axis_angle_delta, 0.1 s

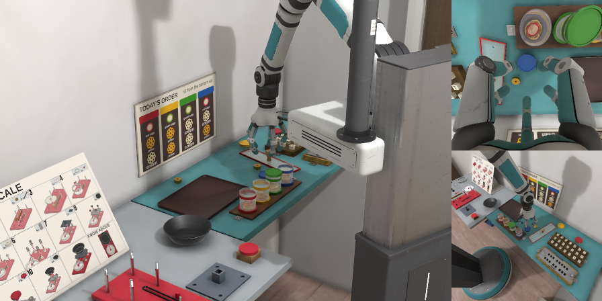R 586 -23 110, 0 0 -100, 53 85 0, 69, tips 0 -43 146, 41 -13 147, 25 34 146, -25 34 146, -41 -13 146. Base. Camera -1065 1154 971, 78 -48 -40, -53 -85 -1

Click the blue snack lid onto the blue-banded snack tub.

position: 0.0 0.0 -0.5; gripper: 7.0; thumb: 0.0 0.0 0.0; index: 0.0 0.0 0.0; middle: 0.0 0.0 0.0; ring: 0.0 0.0 0.0; little: 0.0 0.0 0.0
